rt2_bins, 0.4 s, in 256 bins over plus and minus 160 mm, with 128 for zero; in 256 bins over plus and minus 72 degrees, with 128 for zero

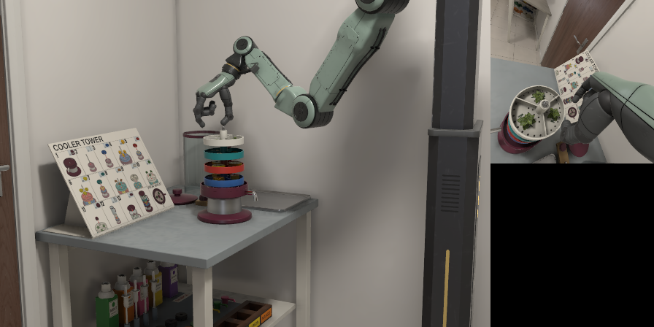R 633 -155 296, 0 0 -100, 73 68 0, 30, tips 23 23 139, 20 94 144, 8 52 89, -13 48 80. Camera -238 1842 548, 35 -92 -17, -93 -36 -1

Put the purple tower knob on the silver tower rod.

0 128 128 128 128 128 128 73 125 110 129 128 142 128 128 128 128 128 128 128
